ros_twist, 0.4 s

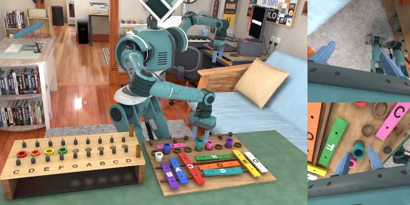R 440 -225 69, 1 0 -100, -100 5 -1, 43. L 282 387 294, 0 0 -100, 0 -100 0, 110. Base. Camera 755 -1245 704, -44 80 -41, 86 51 6

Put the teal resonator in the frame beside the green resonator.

right_twist: {linear: {x: 0.000, y: -0.001, z: -0.017}, angular: {x: 0.00, y: 0.00, z: 0.00}}
right_gripper: {position: 0.043}
left_twist: {linear: {x: 0.000, y: 0.000, z: 0.000}, angular: {x: 0.00, y: 0.00, z: 0.00}}
left_gripper: {position: 0.110}
cmd_vel: {linear: {x: 0.000, y: 0.000}, angular: {z: 0.000}}
